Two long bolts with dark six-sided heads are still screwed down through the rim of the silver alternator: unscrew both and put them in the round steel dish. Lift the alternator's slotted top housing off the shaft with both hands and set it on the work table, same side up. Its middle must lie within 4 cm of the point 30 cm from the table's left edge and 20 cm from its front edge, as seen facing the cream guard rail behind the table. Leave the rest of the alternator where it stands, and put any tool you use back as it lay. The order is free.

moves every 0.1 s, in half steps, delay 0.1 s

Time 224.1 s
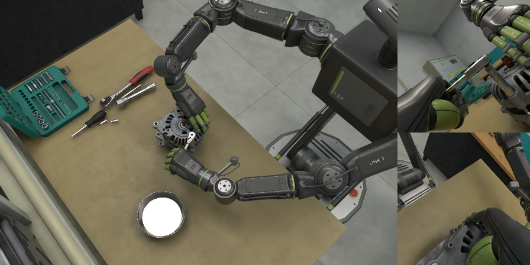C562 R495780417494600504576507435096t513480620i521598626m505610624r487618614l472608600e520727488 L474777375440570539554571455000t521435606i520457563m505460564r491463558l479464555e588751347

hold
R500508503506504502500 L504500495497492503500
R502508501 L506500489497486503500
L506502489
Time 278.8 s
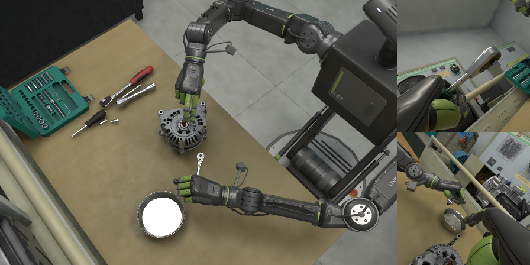C562 R495753406493596473469472409091t515494624i523599626m506602625r490540566l479539560e531743504 L479766346412546509545589492000t524433606i521455562m506460564r490461562l482466550e605754320

R490502468510562488500t500513500i501490499m500488500
R488502470510562488500t500514500i500489500m500488500
R488502470511564486500t500513500i500488500m500488500
R488502470513564487500t500512500i500488500m500488500
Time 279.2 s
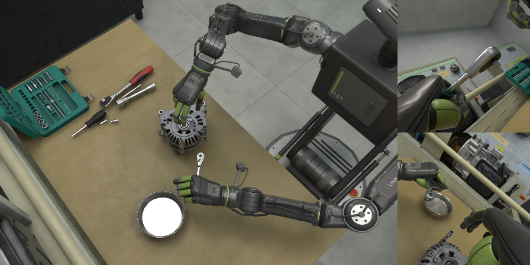C562 R492754401493599484429484432057t515513624i524584625m506586625r490540566l479539560e523748487 L479766346412546509545589492000t524433606i521455562m506460564r490461562l482466550e605754320

R488502470513564487500t500509500i500488500m500488500
R490504471513562487500t500508500i500488500m500488500
R492508472513562487500t500500499i500499500m500499500e476478413
R492512475508564491500t501513497i499493498m500494498r500500498l500500498e481460435
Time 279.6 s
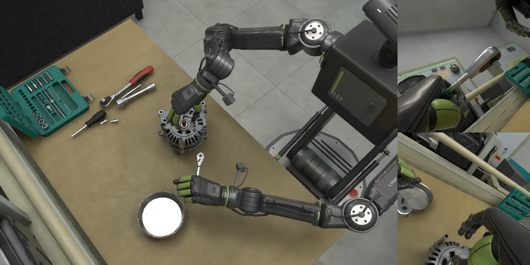C562 R489755395498600496404497471031t515524624i524569625m506571625r490540566l479539560e516747467 L479766345412546509545589492000t524433606i521455562m506460564r490461562l482466550e605754320

R492514478504566495500t500502500i500497500m500495500r500500499l500500499e485452449
R494518479503564497500m500496500r500500501e487436459 L504496501
R494520479501564498500t500497501i500502501m500501501r500500501l500500501e490422458
R495520481498566499500t501514497i499494498m500494498r500501499l500500499e495418455 Le499500502
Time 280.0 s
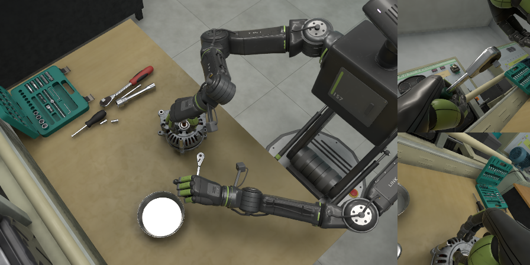C562 R487759390501600500402501519024t515528624i523566625m506568625r490540566l479539559e513733457 L479766346412546509545589492000t524433606i521455562m506460564r490461562l482466550e605754320

R495520483498562499500t500499500i500499500m500500501r500501500l500500501e501430454
R498512490500538500500t501507498i500495499m500495499r500500499l501500499e503460468
R501502498500514500500t499493502i501503501m500502501r500500501l501500501e501486486
hold
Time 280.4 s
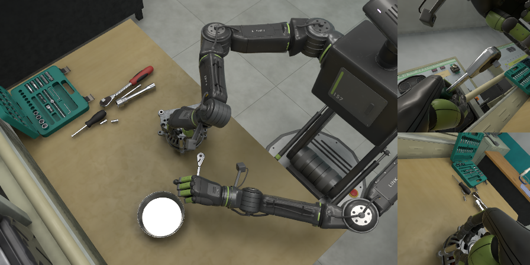C562 R485763387501600500414501552015t516533623i523563625m506565625r490540565l479539559e513723450 L479766345412546509545589492000t524433606i521455562m506460564r490461562l482466550e605754320

Rl500500501
hold
Rt500499500
R504500498500494503500t501504500i500499500m500499500
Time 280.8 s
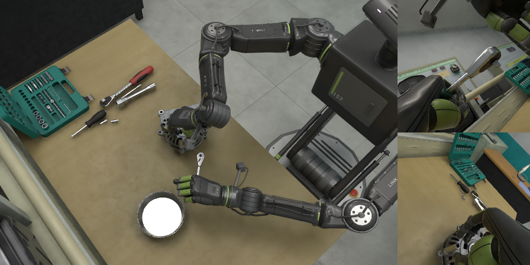C562 R485763388501600499415501552023t515528624i524566625m506567625r490541566l479539560e513723450 L479766346412546509545589492000t524433606i521455562m506460564r490461562l482466550e605755320

R503506500500486503500t501509498i499497499m500496499r500500498l500500498e500490516
R503510503500478500500t500504499i500498499m500498499r500500499l500500499e501478521
R503510503500476500500t500498500i500499500m500499500r500499500l500500501e501480524
R503510503500482500500r500500501l500500501e500490518
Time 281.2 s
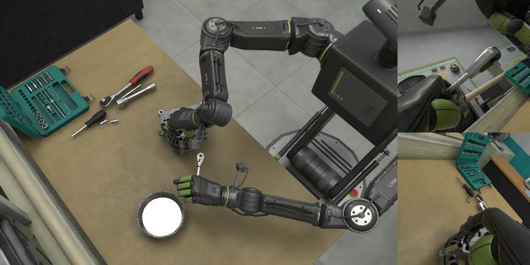C562 R485765388500600499408500540016t515533624i524564625m506564624r490540565l479539559e513720455 L479766346412546509545589492000t524433606i521455562m506460564r490461562l482466550e605754320

R504510501e501496508
R503510500
R503512500
R503508500t500499500
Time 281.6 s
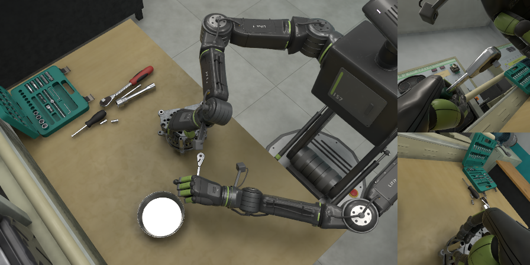C562 R486768388501600499407501537019t515530624i524564625m506564625r490540566l478539560e513720456 L479766346412546509545589492000t524433606i521455562m506460564r490461562l482466550e605755320

hold
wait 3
Rt500504500i500496500m500496500
hold
Rt500504500i500496500m500495500
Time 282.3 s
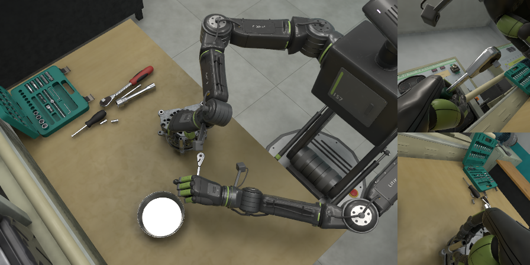C562 R486769388501600499407501537016t515531624i524562625m506562625r490540566l478539560e513721456 L479766346412546509545589492000t524433606i521455562m506460564r490461562l482466550e605755320

Rt500504500i500496500m500495500
Ri500496500
Ri500499500m500499500
Rt500504499i500498499m500498499r500500499
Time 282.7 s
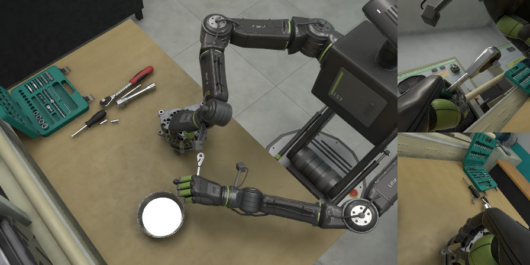C562 R486769388501600499407501537007t515535624i524557625m506557625r490540566l478539560e513721456 L479766346412546509545589492000t524433606i521455562m506460564r490461562l482466550e605755320

Rt501508498i499497499m500496499r500500497l501500498
Rt501510497i499495499m500495498
Ri499495499r500500497l501501497
Rt500509497i499494498m499495498r500500497
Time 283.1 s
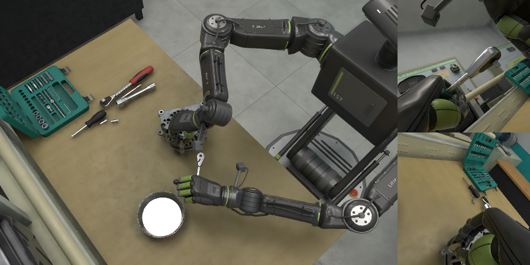C562 R486769388501600499407501537004t516538624i523557625m507556625r490540563l479539558e513721456 L479766346412546509545589492000t524433606i521455562m506460564r490461562l482466550e605755320

Rl501500498
Rr500500497l500500498
Rt501509497l500500498
R500498503502498501500
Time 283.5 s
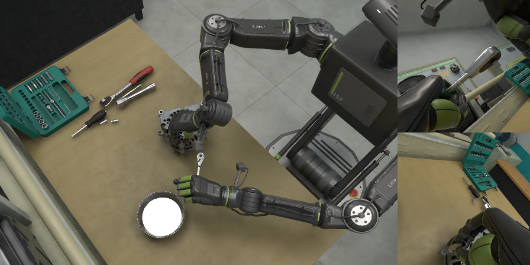C562 R486769388501600499407501537003t515538624i523556625m506555625r490540560l479540555e513721456 L479766346412546509545589492000t524433606i521455562m506460564r490461562l482466550e605755320

R499498504502492501500r500501497l500501498
R500498503500466503500
R502498501500438503500
R502496504502424501500r499501499l500501498
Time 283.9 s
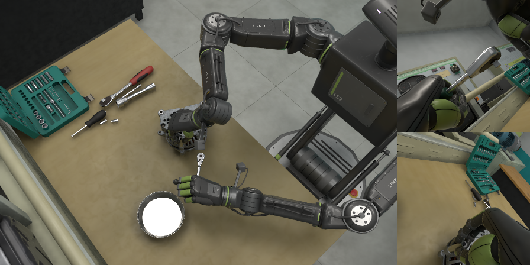C562 R485769389500600500402500520002t515538624i523556625m506555625r491541557l479541553e514721462 L479766345412546509545589492000t524433606i521455562m506460564r490461562l482466550e605755320

R502496501502420501500
R503498500500420500500e512504567
R503498500500420500500r500501499
R502496501500422503500
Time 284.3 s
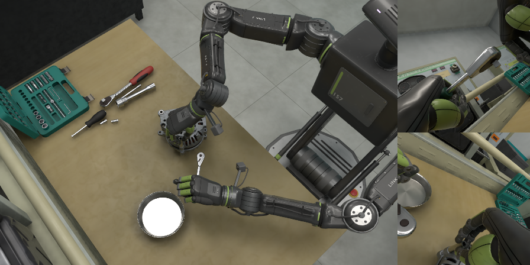C562 R485769389500600500407500463002t515538624i524556625m506555625r490542557l478542551e516723476 L479766346412546509545589492000t524433606i521455562m506460564r490461562l482466550e605754320

R500498503500422503500
R500498503500422500500
R500496500500422500500
R500498500500422500500
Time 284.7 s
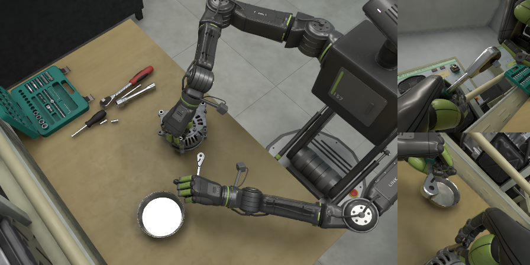C562 R485769389500600501443500418002t515538624i524556625m506555625r490542556l478542551e518725483 L479766346412546509545589492000t524433606i521455562m506460564r490461562l482466550e605755320

R500498500502422501500
R500500500502422501500
R501500498502420501500e489506460
R501500498502420501500
